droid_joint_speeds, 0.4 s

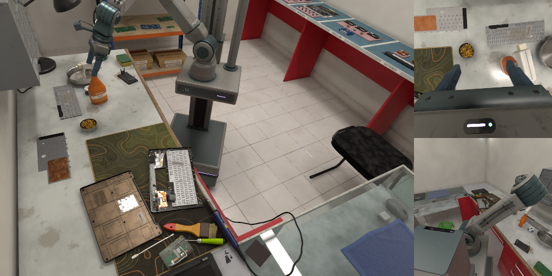R joints 95 41 79 97 -62 61 -128, 473 -409 1013, 25 -34 -91, -80 -60 1, 88. Torso joints 434. Base. Camera 1351 145 1615, -71 -3 -71, -16 98 12

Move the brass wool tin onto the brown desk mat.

[-0.71, 0.22, -0.50, -0.27, -0.29, 0.07, 0.74, 0.16, 0.001, 0.000, 0.000, 0.000]
